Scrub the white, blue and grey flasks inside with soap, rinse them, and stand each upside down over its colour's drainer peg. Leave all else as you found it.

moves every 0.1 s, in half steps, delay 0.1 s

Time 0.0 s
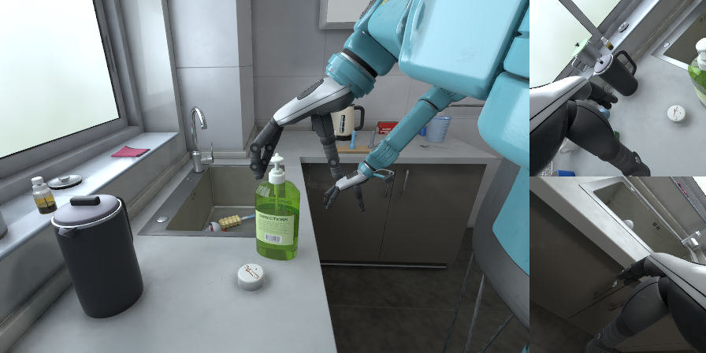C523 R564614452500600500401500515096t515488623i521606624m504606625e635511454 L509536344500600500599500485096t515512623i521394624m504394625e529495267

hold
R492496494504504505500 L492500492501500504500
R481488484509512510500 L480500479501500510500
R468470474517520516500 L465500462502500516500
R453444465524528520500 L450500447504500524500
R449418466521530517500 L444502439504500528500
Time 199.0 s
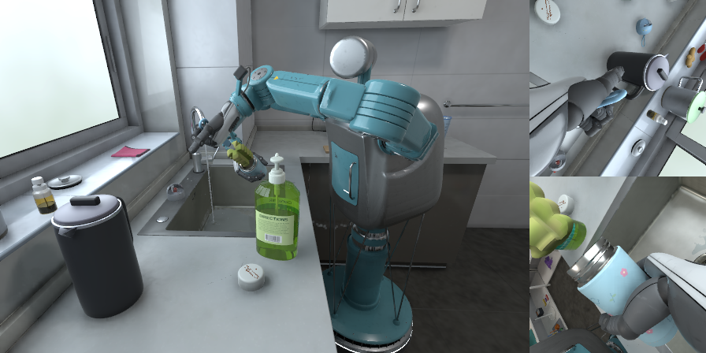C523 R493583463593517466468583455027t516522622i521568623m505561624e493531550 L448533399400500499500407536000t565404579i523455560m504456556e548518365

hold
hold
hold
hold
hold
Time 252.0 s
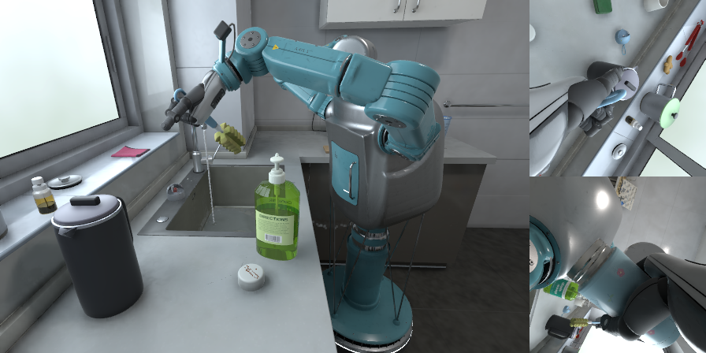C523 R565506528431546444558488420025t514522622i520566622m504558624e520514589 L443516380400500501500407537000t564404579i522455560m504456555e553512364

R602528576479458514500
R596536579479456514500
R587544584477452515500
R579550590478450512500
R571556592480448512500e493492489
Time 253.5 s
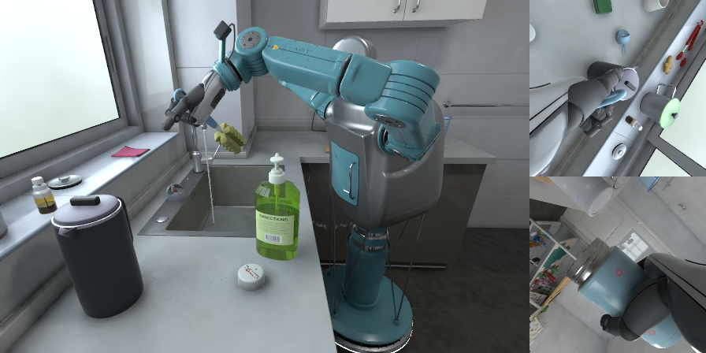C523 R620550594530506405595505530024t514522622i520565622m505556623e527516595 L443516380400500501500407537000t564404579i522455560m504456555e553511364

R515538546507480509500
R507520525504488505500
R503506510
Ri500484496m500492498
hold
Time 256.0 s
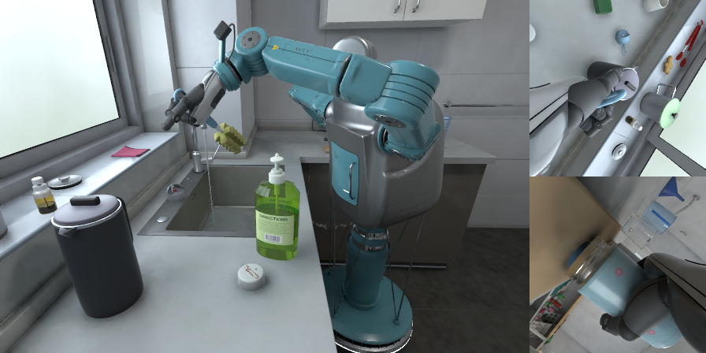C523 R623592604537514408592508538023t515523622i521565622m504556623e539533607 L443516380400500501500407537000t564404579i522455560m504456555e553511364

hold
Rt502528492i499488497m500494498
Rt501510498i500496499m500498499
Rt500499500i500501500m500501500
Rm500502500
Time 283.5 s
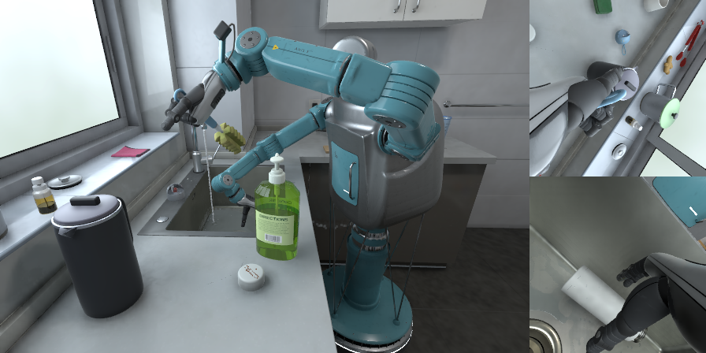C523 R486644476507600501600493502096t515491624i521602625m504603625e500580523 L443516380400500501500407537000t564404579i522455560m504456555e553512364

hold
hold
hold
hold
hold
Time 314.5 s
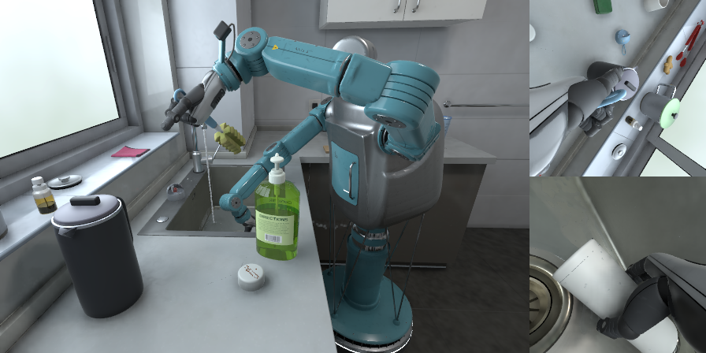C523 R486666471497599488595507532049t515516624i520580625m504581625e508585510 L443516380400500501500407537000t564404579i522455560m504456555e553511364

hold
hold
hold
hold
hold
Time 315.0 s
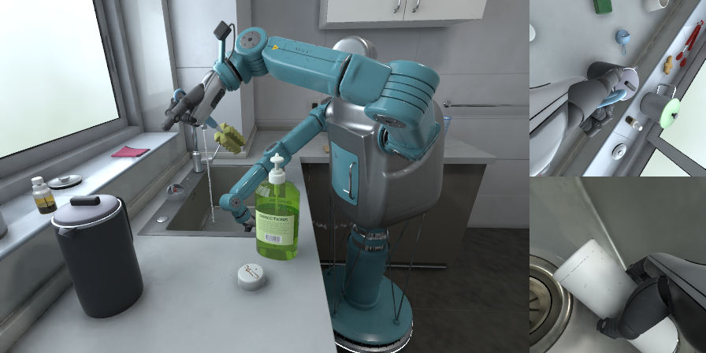C523 R486666471497599488595507532049t515516624i520580625m504581625e508585510 L443516380400500501500407537000t564404579i522455560m504456555e553511364

hold
hold
hold
hold
hold
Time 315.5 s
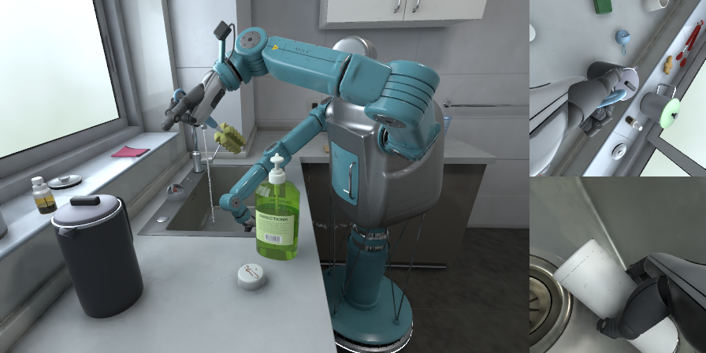C523 R486666471497599488595507532049t515516624i520580625m504581625e508585510 L443516380400500501500407537000t564404579i522455560m504456555e553511364

hold
hold
hold
hold
hold
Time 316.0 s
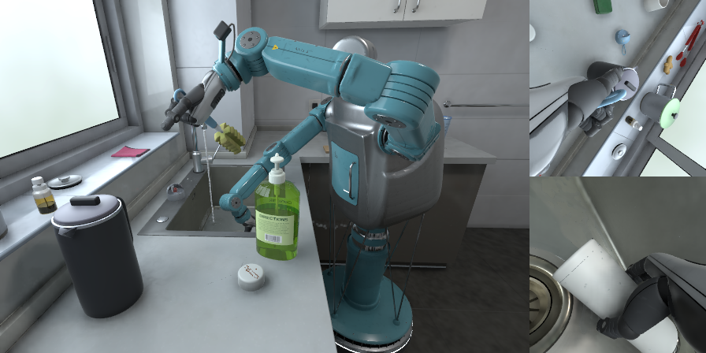C523 R486666471497599488595507532049t515516624i520580625m504581625e508585510 L443516380400500501500407537000t564404579i522455560m504456555e553511364

hold
hold
hold
hold
hold
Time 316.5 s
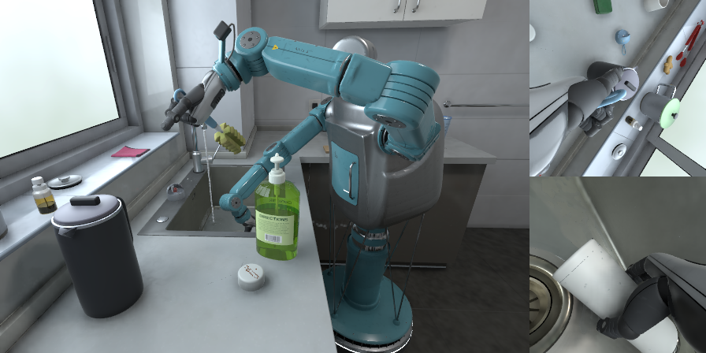C523 R486666471497599488595507532049t515516624i520580625m504581625e508585510 L443516380400500501500407537000t564404579i522455560m504456555e553511364

hold
R500496500
R494480502 L502504506
R490460503 L503508510
R487444506 L504512515
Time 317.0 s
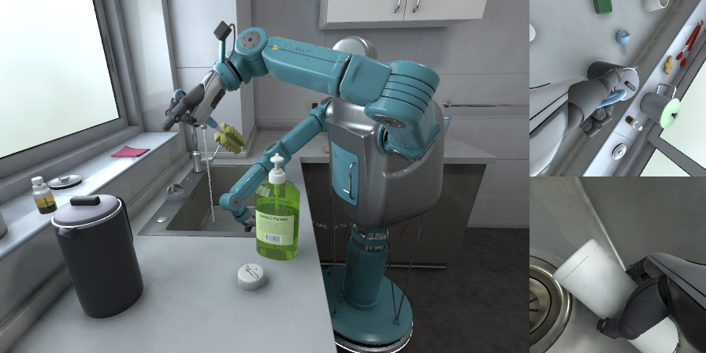C523 R485664471497599488595507532049t514516624i520580625m504581625e507585511 L443516381400500501500407537000t564404579i522455560m504456555e553511364

R487436506500502500500e471476537 L505516519500498500500
R488426503496508499500e470472548 L504520524
R493416504489514497500 L505522526
R499400502482520495500 L506524529
R502388499476528494500 L507526533502498499500
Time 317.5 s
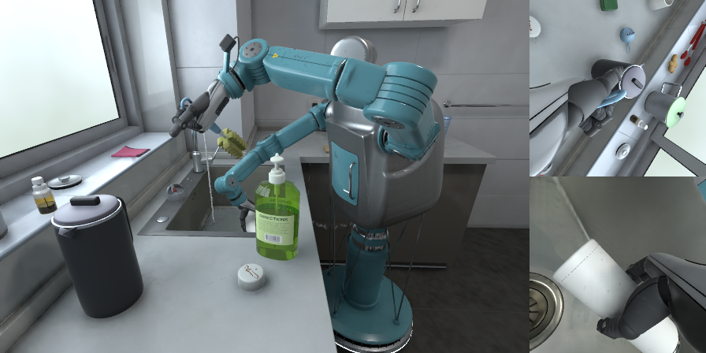C523 R482646472496599484596508526049t514516624i520580625m504581625e500579524 L445521386400500500500407537000t564404579i522455560m504456555e553512364

R506382500473532493500 L508528535
R509382502471534493500e494484585 L509528533500498500500
R513382501469536494500e500484583 L508526529
R515382500469536494500e505488578 L507522525
R515390500469534494500e508490568 L506520521
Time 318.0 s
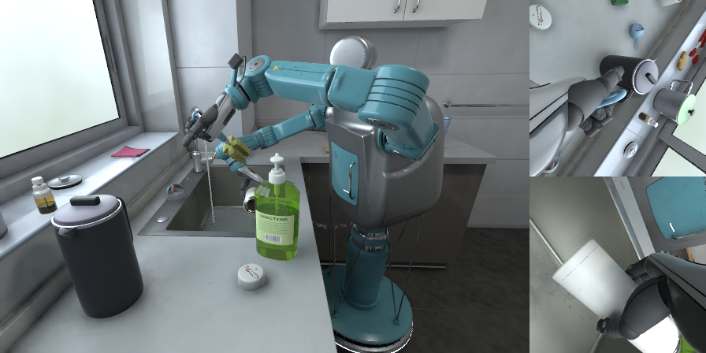C523 R484615471492592462600507496049t514516624i520580625m504581625e497575547 L446528394400499499500407537000t564404579i522455560m504456555e550513366

R513400501472532495500 L505518519500500500500
R511422501478524496500 L504512515
R509444502484516496500 L503508512
R504470499491508498500 L502506506502498499500
R502490499
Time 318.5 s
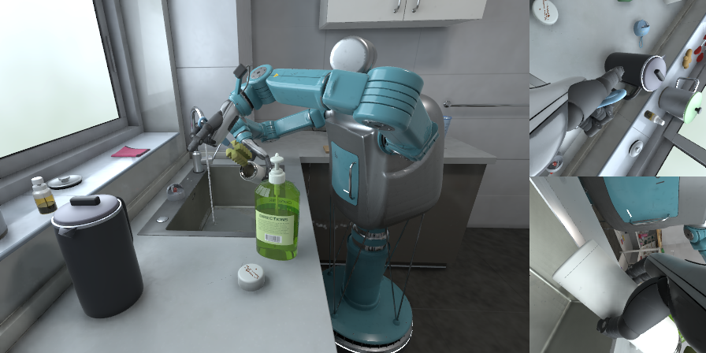C523 R487592471484583446595499470049t514516624i520580625m504581625e500573560 L448532399400499498501407537000t564404579i522455560m504456555e549513367

hold
R500500500
hold
hold
hold
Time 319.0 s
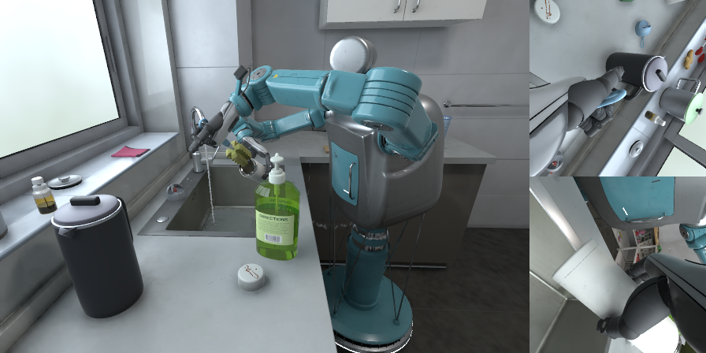C523 R487591471483582445595499469049t514516624i520580625m504581625e500573561 L448532399400499498500407537000t564404579i522455560m504456555e548514367

hold
hold
hold
hold
hold
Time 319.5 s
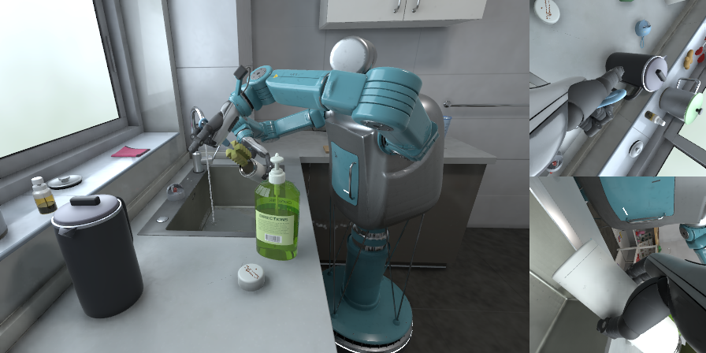C523 R487591471483582445595499469049t514516624i520580625m504581625e500573561 L448532399400499498500407537000t564404579i522455560m504456555e548514367

hold
hold
hold
hold
hold
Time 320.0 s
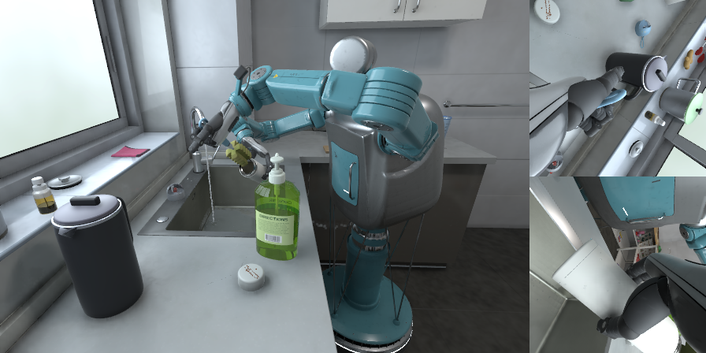C523 R487591471483582445595499469049t514516624i520580625m504581625e500573561 L448532399400499498500407537000t564404579i522455560m504456555e549514367

Rt504539488i501472494m499485497
hold
hold
hold
hold
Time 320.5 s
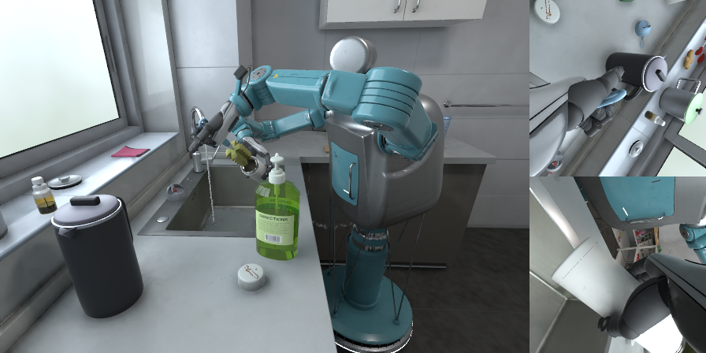C523 R487591471483582445595499469045t515518624i524578625m503579625e500573561 L448532399400499498500407537000t564404579i522455560m504456555e549514367

hold
hold
hold
hold
hold
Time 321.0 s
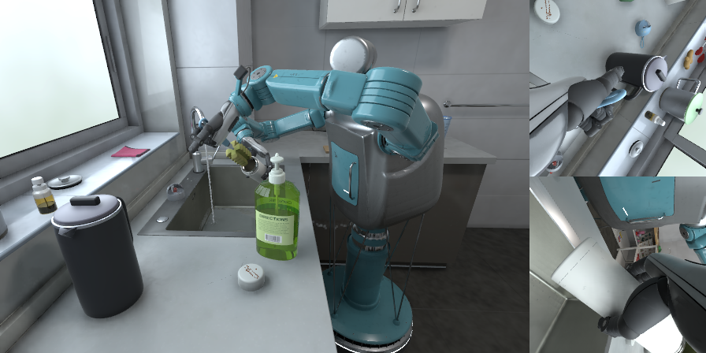C523 R487591471483582445595499469045t515518624i524578625m503579625e500573561 L448532399400499498500407537000t564404579i522455560m504456555e549514367

hold
hold
hold
Rt505536488i497475494m501486496
hold
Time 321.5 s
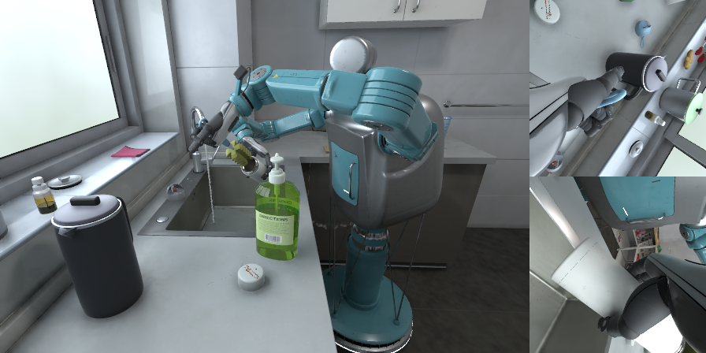C523 R487591471483582445595499469045t515518624i524578625m503579625e500573561 L448532399400499498500407537000t564404579i522455560m504456555e548514367

hold
hold
hold
hold
hold
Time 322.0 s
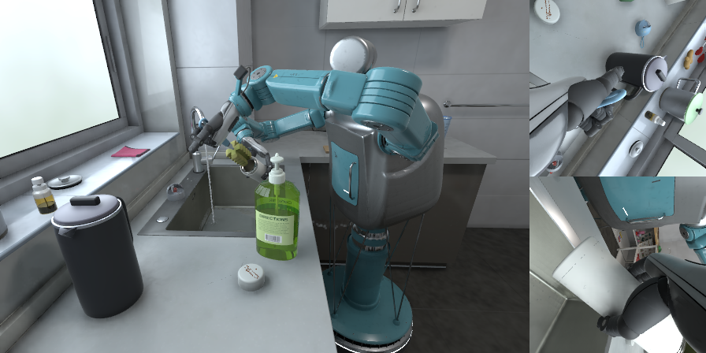C523 R487591471483582445595499469045t516519624i523578625m503579625e500573561 L448532399400499498500407537000t564404579i522455560m504456555e548514367

hold
hold
hold
hold
hold
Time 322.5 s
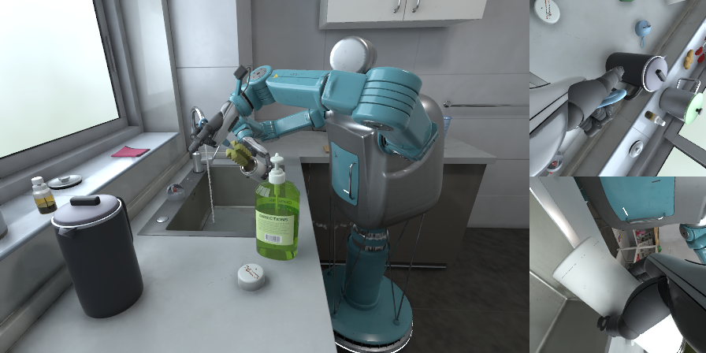C523 R487591471483582445595499469045t516519624i523578625m503579625e500573561 L448532399400499498500407537000t564404579i522455560m504456555e548514367

hold
hold
hold
hold
hold
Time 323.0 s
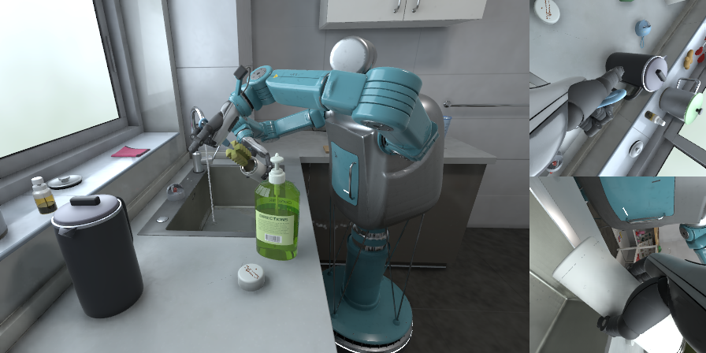C523 R487591471483582445595499469045t516519624i523578625m503579625e500573561 L448532399400499498500407537000t564404579i522455560m504456555e549514367

hold
hold
hold
hold
hold
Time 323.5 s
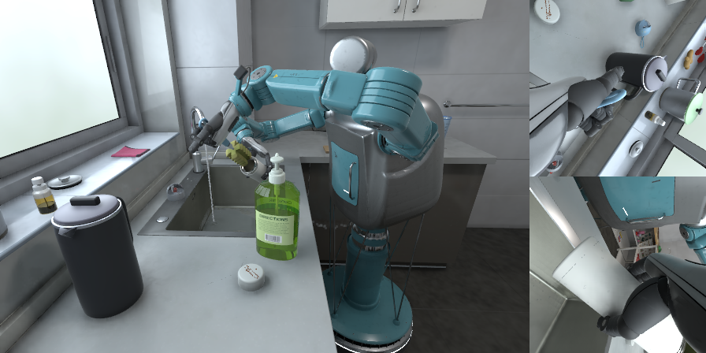C523 R487591471483582445595499469045t516519624i523578625m503579625e500573561 L448532399400499498500407537000t564404579i522455560m504456555e548514367

hold
hold
hold
hold
hold
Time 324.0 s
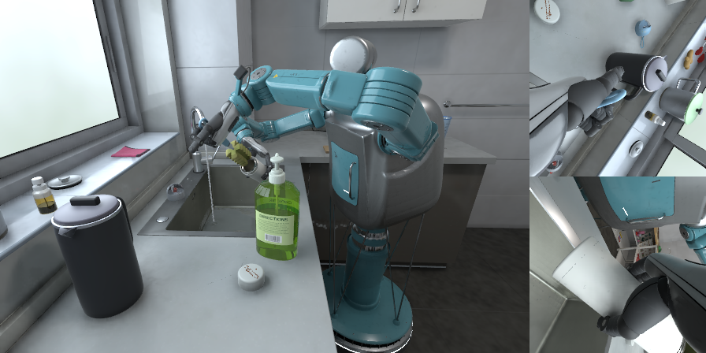C523 R487591471483582445595499469045t516519624i523578625m503579625e500573561 L448532399400499498500407537000t564404579i522455560m504456555e548514367

hold
Rt503536489i498474494m501486496
hold
hold
hold
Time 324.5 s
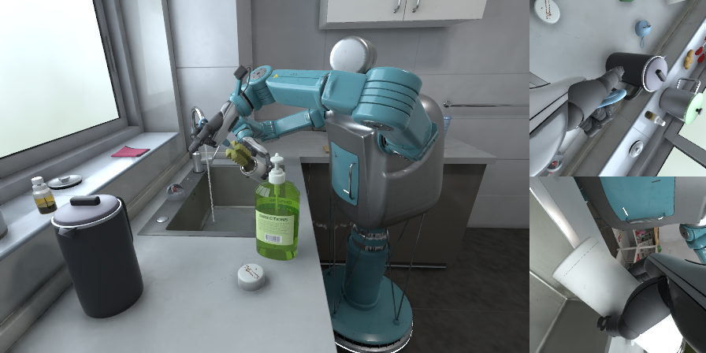C523 R487591471483582445595499469045t516519624i522578625m503579625e500573561 L448532399400499498500407537000t564404579i522455560m504456555e548514367

hold
hold
hold
hold
hold
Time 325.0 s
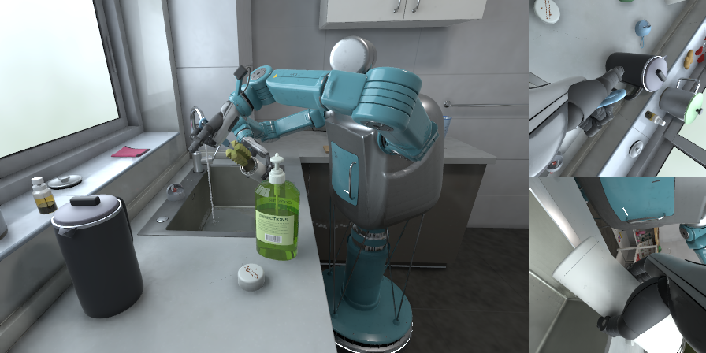C523 R487591471483582445595499469045t516519624i522578625m503579625e500573561 L448532399400499498500407537000t564404579i522455560m504456555e548514367

hold
hold
hold
hold
hold
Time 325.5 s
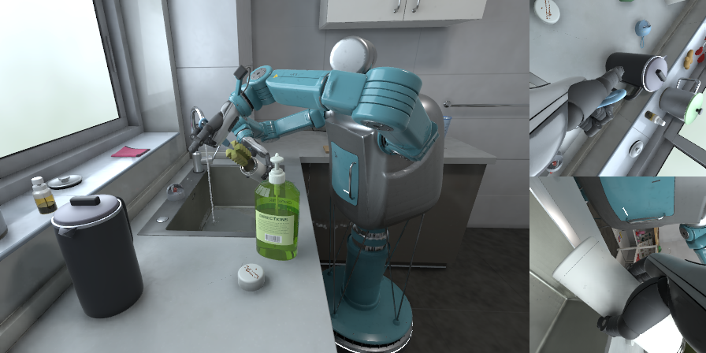C523 R487591471483582445595499469045t516519624i522578625m503579625e500573561 L448532399400499498500407537000t564404579i522455560m504456555e548514367

hold
hold
hold
hold
hold
